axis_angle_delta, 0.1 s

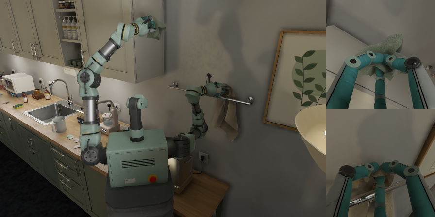R 378 -574 806, 27 -96 1, -90 -26 -35, 6, tips 0 -12 145, 9 4 143, -10 4 143. L 412 -124 1183, 76 -64 10, -53 -71 -47, 5, tips 0 10 144, 8 3 141, -11 -8 144. Camera -876 -7 1241, 91 -12 -40, -14 -99 -1

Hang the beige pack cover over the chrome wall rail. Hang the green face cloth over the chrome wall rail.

right position: -3.1 3.2 -2.3; rotation: -0.53 0.52 -0.67 8.5; gripper: 1.0; thumb: 0.0 1.9 -1.2; index: -2.2 -1.2 -1.6; middle: 2.5 -1.3 -1.7
left position: 0.0 0.1 0.0; rotation: -0.40 -0.75 -0.54 0.1; gripper: 1.0; thumb: 0.0 -1.8 -1.1; index: -2.2 0.6 -1.5; middle: 2.4 1.5 -1.8
